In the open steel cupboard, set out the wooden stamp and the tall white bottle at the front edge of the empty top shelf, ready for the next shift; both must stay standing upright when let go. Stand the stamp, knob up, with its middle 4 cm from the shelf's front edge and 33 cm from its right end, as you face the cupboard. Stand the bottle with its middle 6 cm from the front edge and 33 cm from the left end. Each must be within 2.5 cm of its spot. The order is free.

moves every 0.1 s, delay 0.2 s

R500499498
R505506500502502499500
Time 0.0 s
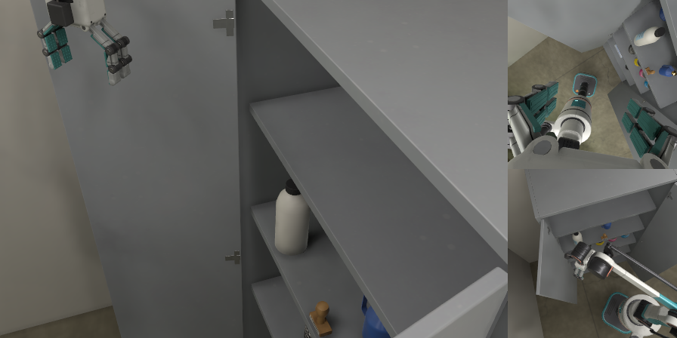C539 R424616463500600500590500456120e361565360

R512518503505504498500
R519529505507506496500
R525536506509508495500
R528540507509509494500
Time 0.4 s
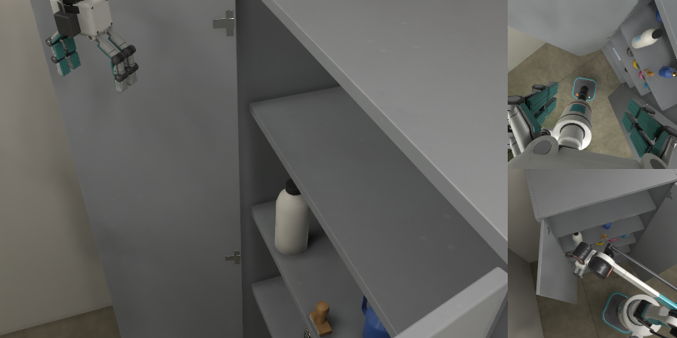C539 R428622465502600505588500452120e360565360

R529541508509509493500
R528540509510509493500
R528540508510510493500
R528540507509510492500
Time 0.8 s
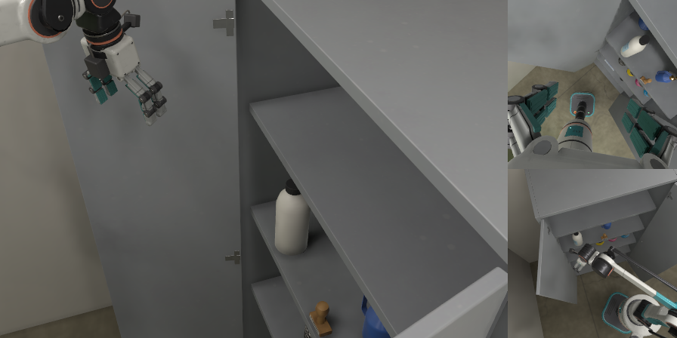C539 R440640469513598517581500441120e360565361

R528540507508509491500
R528541508508509491500
R528541508508509491500
R528540508508509491500
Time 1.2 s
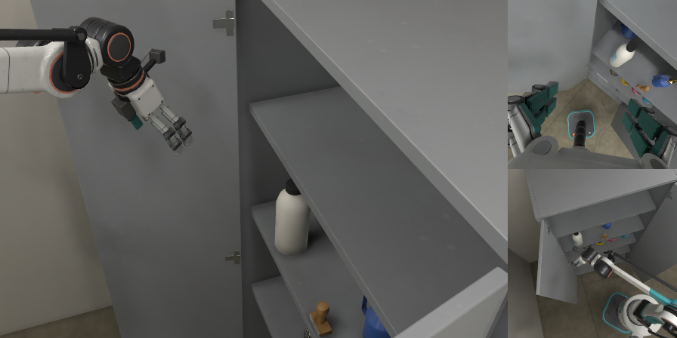C539 R453659473527592527571500430120e364565366

R527540508508510491500
R527540507507510491500
R528540508506509491500
R528540508506509490500
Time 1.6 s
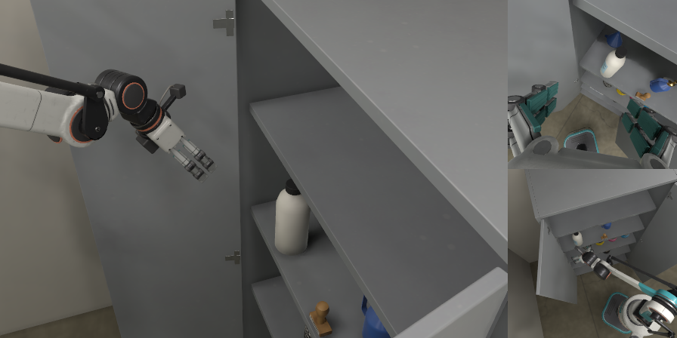C539 R466678477543584533560500420120e373565377

R528540508506509490500
R527540508505510490500
R527540507505510490500
R527541508504509490500
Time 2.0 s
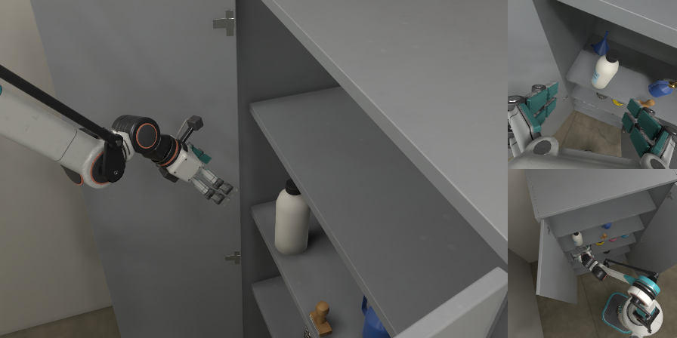C539 R479697481560573533548500412120e388571395

R528541508504509490500
R526539507504509490500
R524535506503509491500
R519529505502508492500
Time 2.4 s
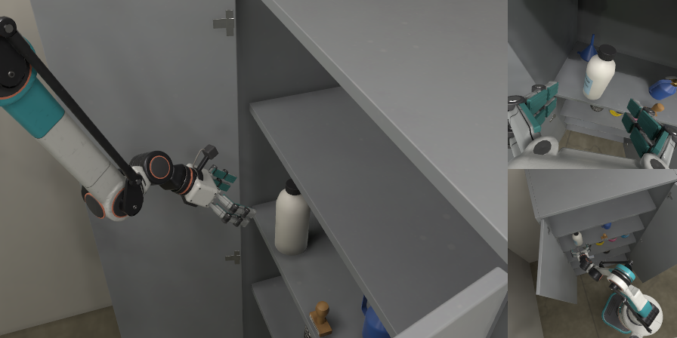C539 R491716485575560528535501406120e404586416

R515524504501506494500
R509515502501504496500
R503505500
hold
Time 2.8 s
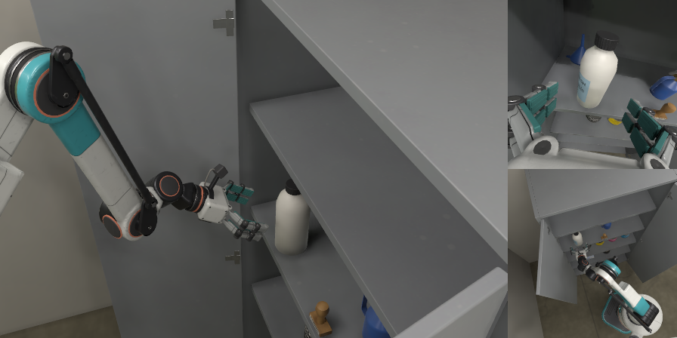C539 R499728488583551522526500403120e414603431

hold
hold
hold
R500498500
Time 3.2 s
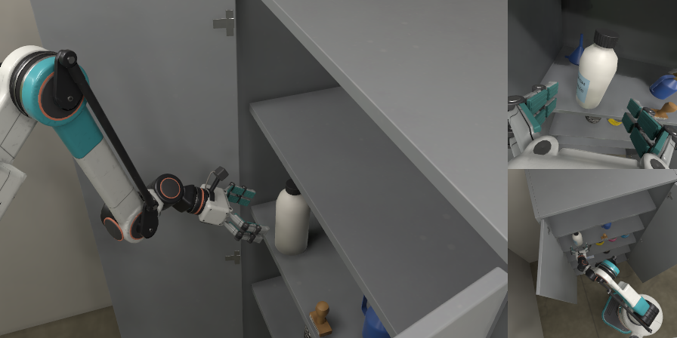C539 R500729488584550521524500403120e415605432

hold
R499497499
hold
hold
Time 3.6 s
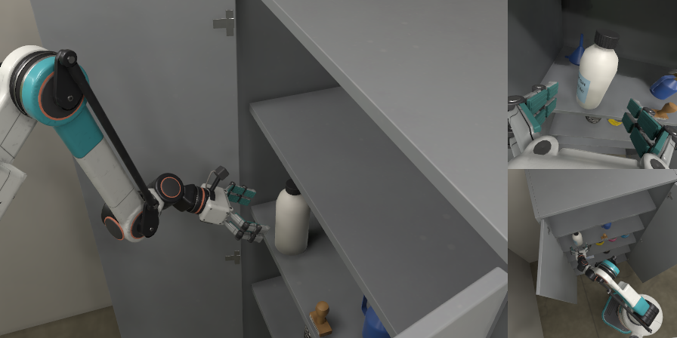C539 R500729488584550521524500403120e415605432

R502499499
R511502502
R522505505
R532508507
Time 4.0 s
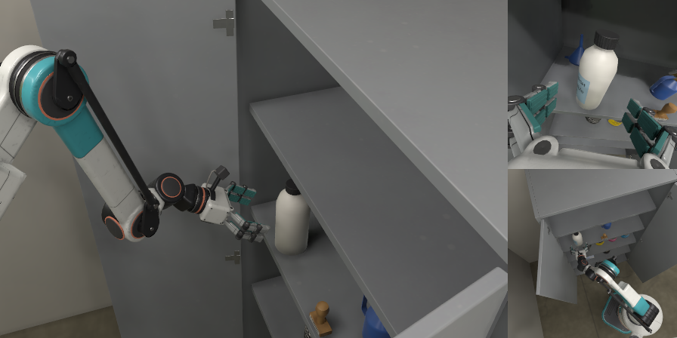C539 R501729488584550521524500403120e415605432

R535508507
R531507506
R524505505
R518503503
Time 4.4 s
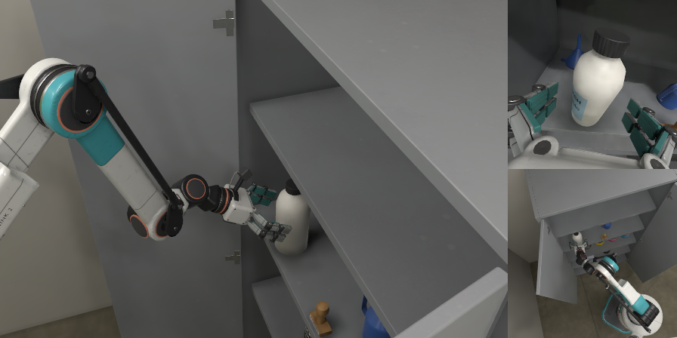C539 R515733492584550521524500403120e421611432

R513502502
R506500502
R501499500
hold
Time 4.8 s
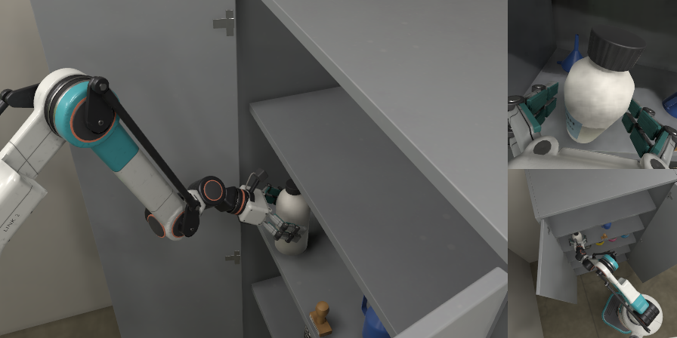C539 R523735493584550521524500403120e426616432

hold
hold
hold
R498498499
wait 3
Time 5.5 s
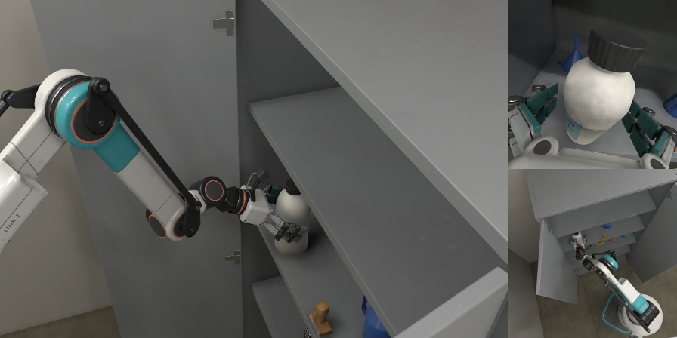C539 R523736493584550521524500403120e426616432

R499498500500500500460
R499497501500500500460
R499497500500500500460
R499498499500500500463
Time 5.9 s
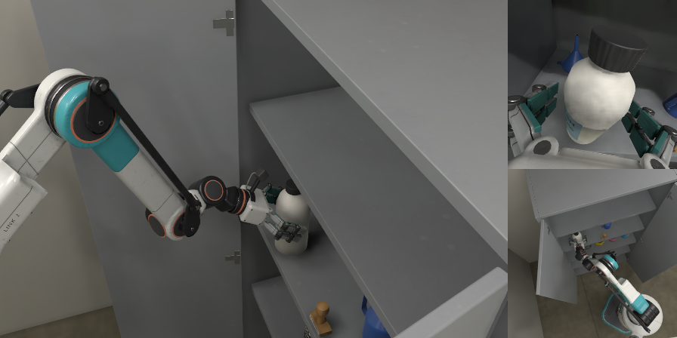C539 R523735494584550521524500403115e426616432

hold
hold
hold
hold
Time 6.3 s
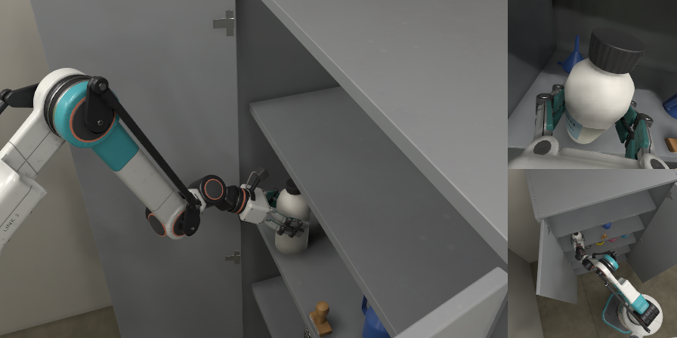C539 R523735494584550521524500403083e426616432

R499495499
R499491499
R499487499
R498485499
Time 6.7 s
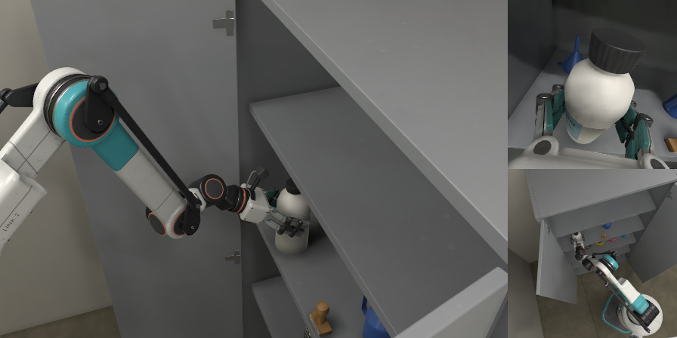C539 R523734494584550521524500403083e425615432

R498488499
hold
hold
hold
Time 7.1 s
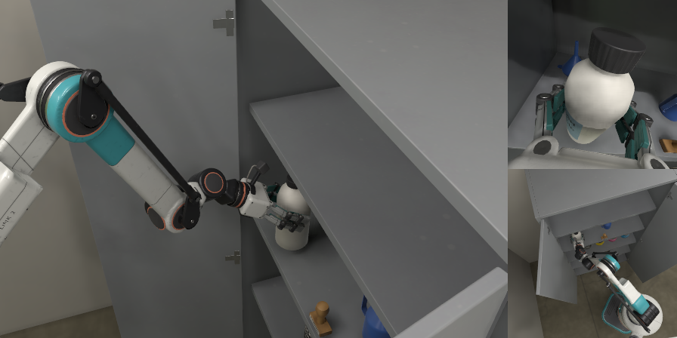C539 R523730494584550521524500403083e424612430

R487489492
R476480483
R468473477500499499500
R465469475
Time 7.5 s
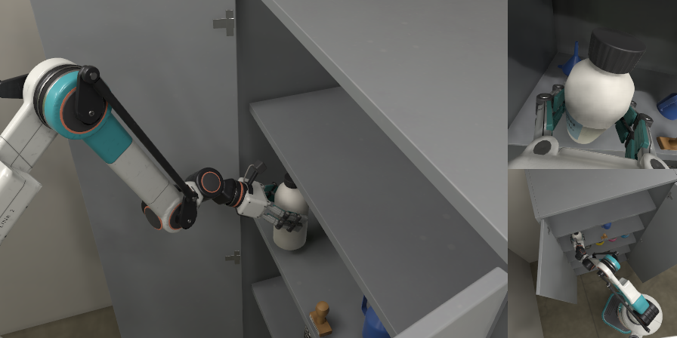C539 R522729493584550521524500403083e423610429

R465465475500499500500
R468463476500499500500
R472460476500499500500
R476457477500499499500
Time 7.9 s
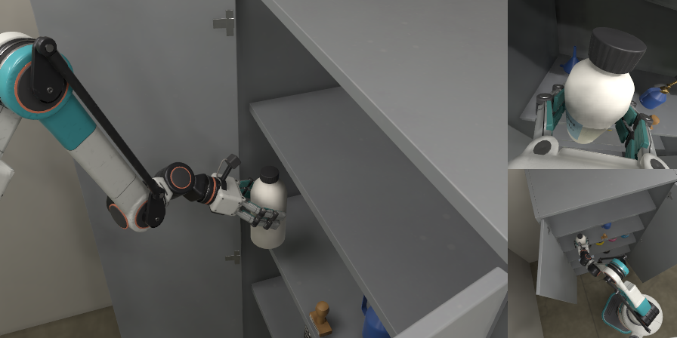C539 R505714481583550523526500403083e413595421

R481454479500499499500
R485451480500499499500
R489449481500499499500
R493448483
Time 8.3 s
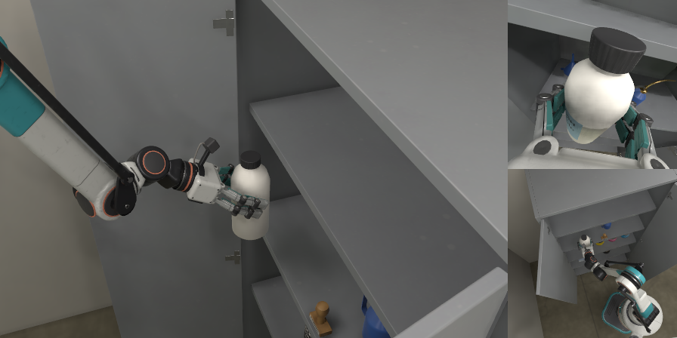C539 R496695472583551524528500404083e400579406

R498448484501499499500
R501448485
R505448486500499498500
R509449487500499498500
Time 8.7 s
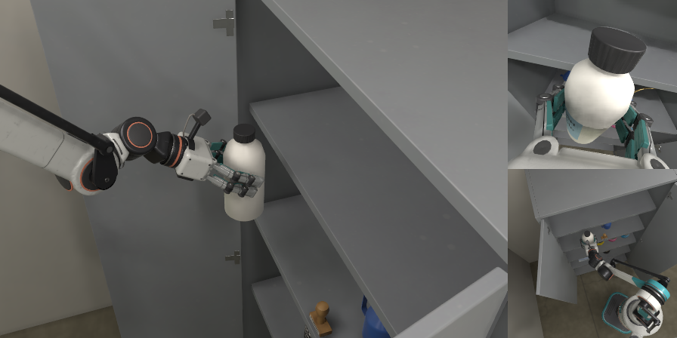C539 R494673464582551525529500404083e383568386

R516450489
R522453490501499499500
R532460492500498499500
R541469494
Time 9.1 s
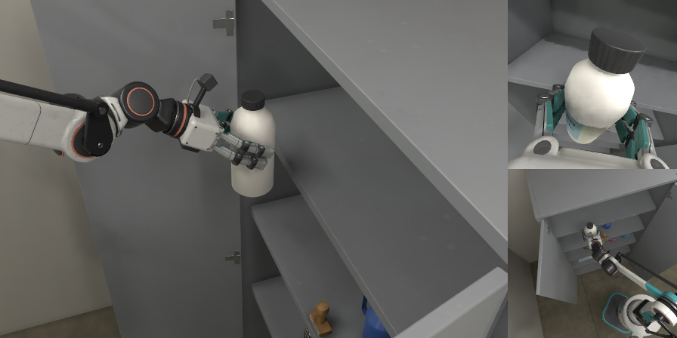C539 R499651459582551526531500405083e371565372

R547481497
R549492500501499499500
R547501501
R541507500
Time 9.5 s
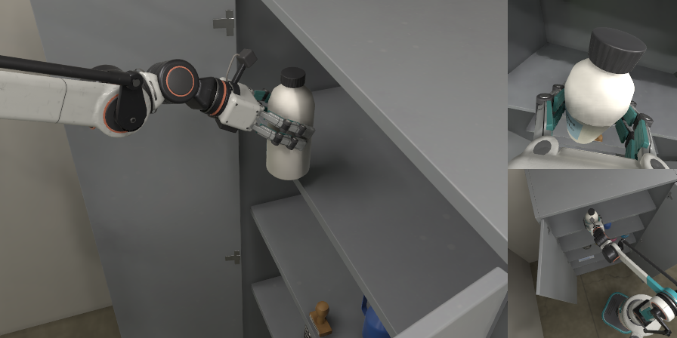C539 R518640458582551528533500405083e374565374

R529511500
R517513500
R505512500
R498510500
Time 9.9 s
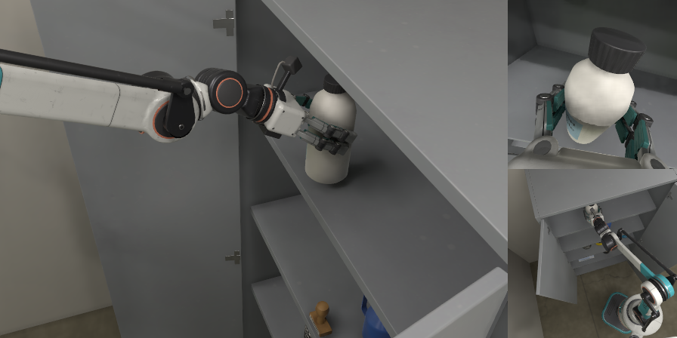C539 R535644458582550529533500406083e388568381

R497505500
hold
hold
R499500500500499500536
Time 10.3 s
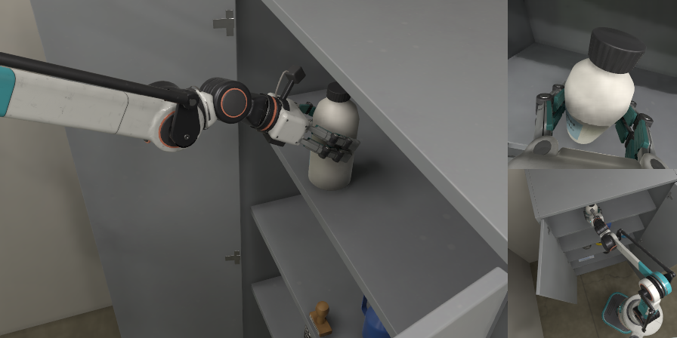C539 R537648459582550529533500406083e392569383

hold
hold
hold
hold
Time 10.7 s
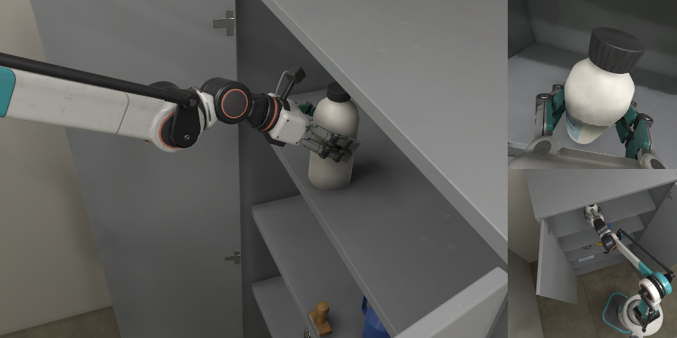C539 R537648459581550529534500406089e392570383

R495498497
R484499493
R471501489500501500500
R462506486500502500500
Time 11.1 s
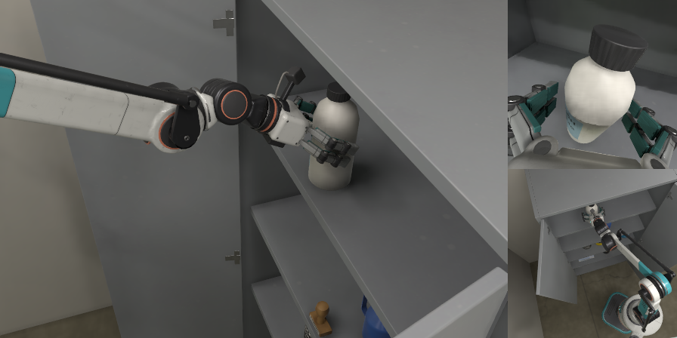C539 R537649459581550530534500406120e392569383

R460514484500503500500
R466527483499506501500
R473538484499508501500
R480544485500509501500
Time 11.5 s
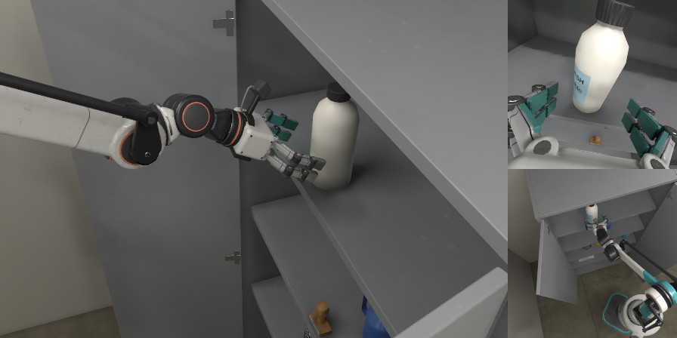C539 R522652453582550527531500405120e382567378

R484547485500510502500
R487549486499512502500
R491550488499512502500
R497551490500512503500
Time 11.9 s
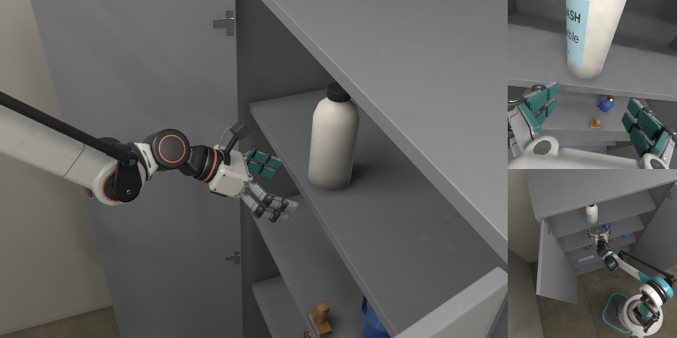C539 R512675445585551514516500401120e386568383

R502551490500513503500
R505551492500514503500
R507551493500514503500
R508551493500513503500
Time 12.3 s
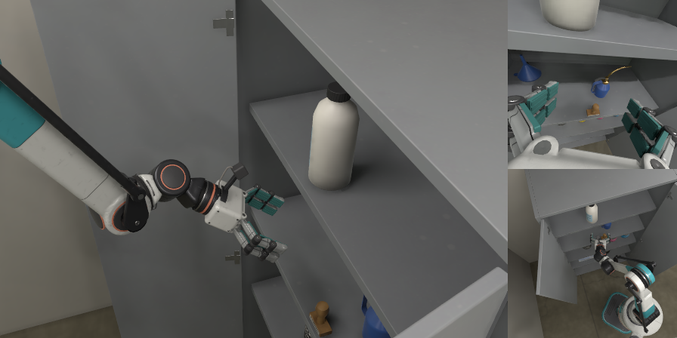C539 R511698441585552498497500400120e402577397

R509550494500513504500
R509547495500513503500
R508542496500512503500
R506534496500509503500
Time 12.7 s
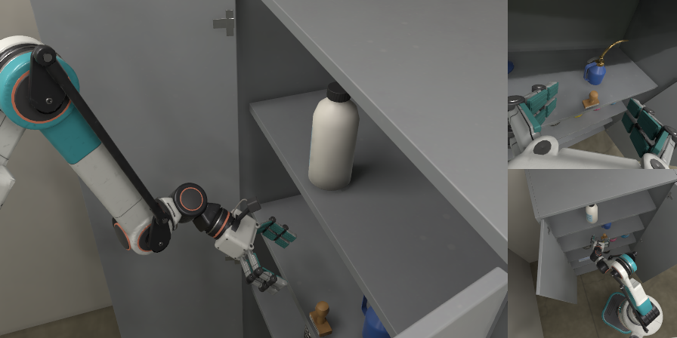C539 R515718439582555483479500402120e419592412

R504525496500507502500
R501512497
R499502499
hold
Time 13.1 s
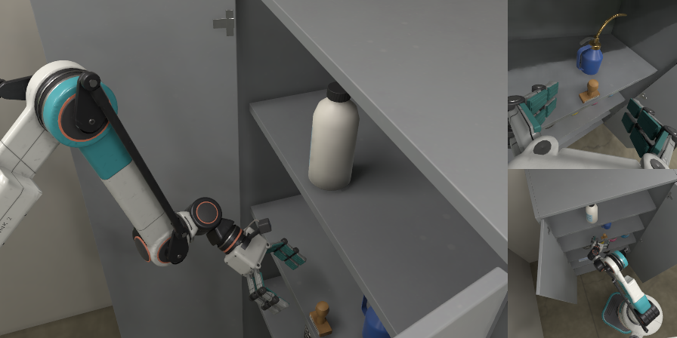C539 R518735437577557471465500406120e428606420

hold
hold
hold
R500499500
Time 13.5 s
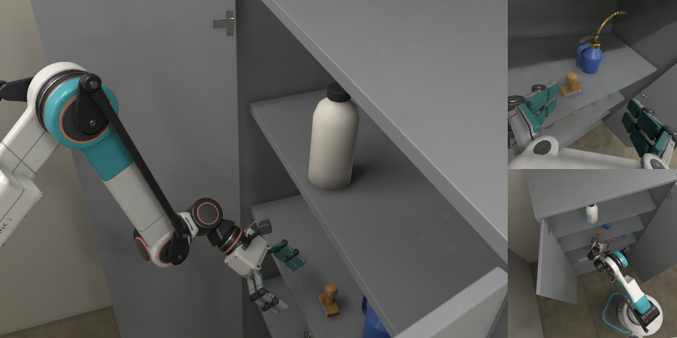C539 R518735437577557471465500406120e429607420

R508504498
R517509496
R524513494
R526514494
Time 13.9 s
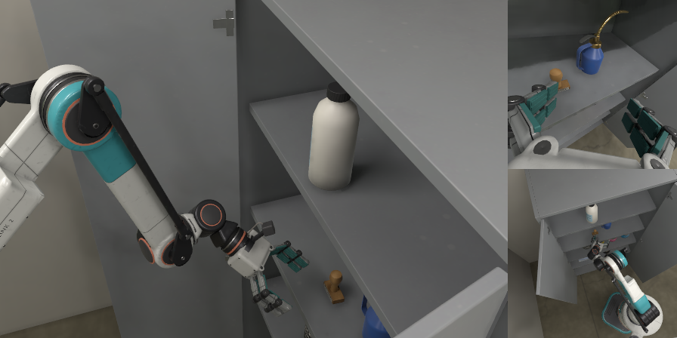C539 R521737437577557471465499406120e430608420

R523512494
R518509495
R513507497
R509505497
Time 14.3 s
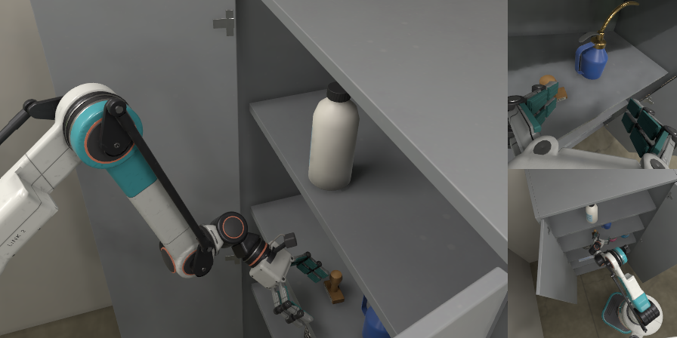C539 R533744434576558471465499406120e437615419

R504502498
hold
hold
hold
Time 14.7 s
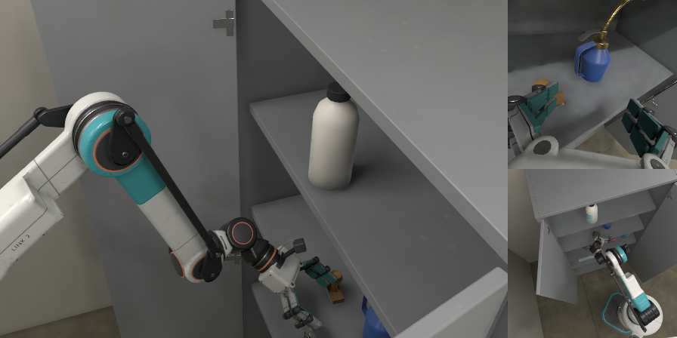C539 R537746434576558471465499406120e440619418

hold
R488493502
R477489505
R475488511
R481489516
R494493523
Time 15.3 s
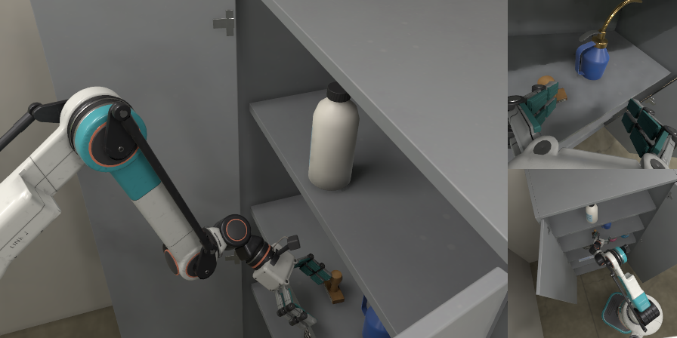C539 R533744434576558471465500406120e437616419

R508498526
R520502527
R526505525
R526506518
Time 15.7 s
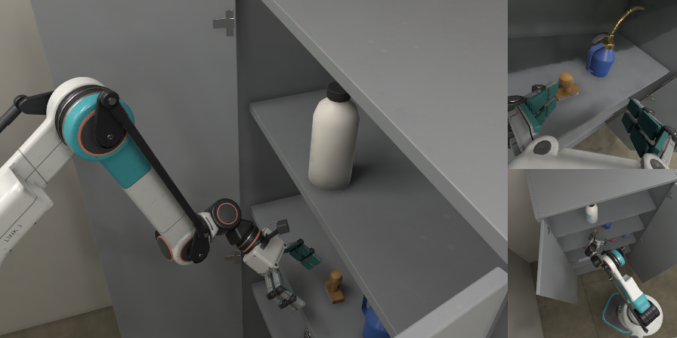C539 R528741443576557471465500406120e433616423

R522505511
R517503504
R513503500
R507501499
